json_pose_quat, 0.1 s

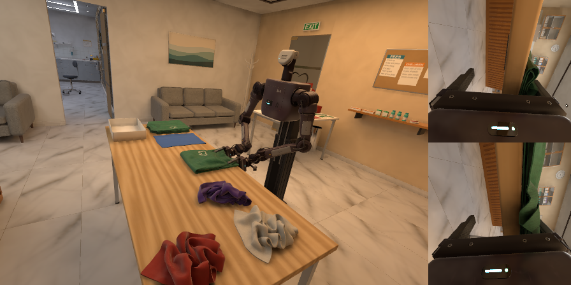R 495 -98 759, 97 0 -25, 25 0 97, 110. L 495 85 759, 97 0 -26, 26 0 97, 110. Base. Camera 1259 1059 1423, -50 -79 -36, -86 49 11
{"right": {"position": [0.495, -0.098, 0.759], "rotation": [0.431, 0.560, 0.559, 0.433], "gripper": 0.110}, "left": {"position": [0.495, 0.085, 0.759], "rotation": [0.431, 0.560, 0.561, 0.431], "gripper": 0.110}, "base": [0.000, 0.000, 0.000]}

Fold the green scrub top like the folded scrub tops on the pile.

{"right": {"position": [0.491, -0.097, 0.757], "rotation": [0.430, 0.561, 0.561, 0.431]}, "left": {"position": [0.491, 0.085, 0.758], "rotation": [0.429, 0.561, 0.562, 0.430]}}
